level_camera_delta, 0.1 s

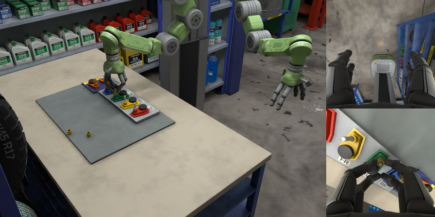R -230 747 1297, 0 100 0, -98 0 19, 13, tips 18 -14 146, 18 15 146, -18 7 144, -18 -7 144. L 533 749 1176, 0 100 0, -86 0 -51, 126, tips 18 74 147, 18 -74 147, -18 -74 147, -18 74 147. Base. Camera 826, -1 55 83, 100 1 0

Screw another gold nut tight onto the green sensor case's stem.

R492500500500451500503t500498500i500502500m500502500r500498500 L500500500500500500500 B500500500
